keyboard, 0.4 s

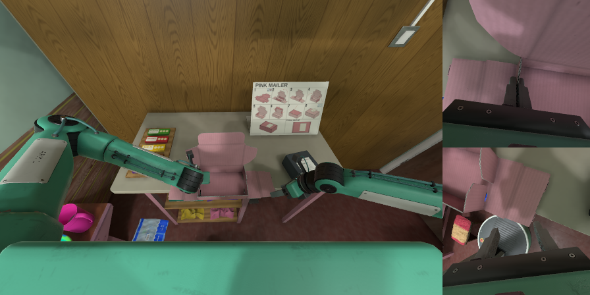R 239 585 256, -40 90 19, 81 24 54, 64. L -103 613 336, -1 86 51, 100 0 1, 2. Base. Head 0 50. Camera 1506, 0 77 64, 100 0 0

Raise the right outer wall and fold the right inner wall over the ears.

R> d63 f31 w4 k1 e24 j11 x1 L> x2
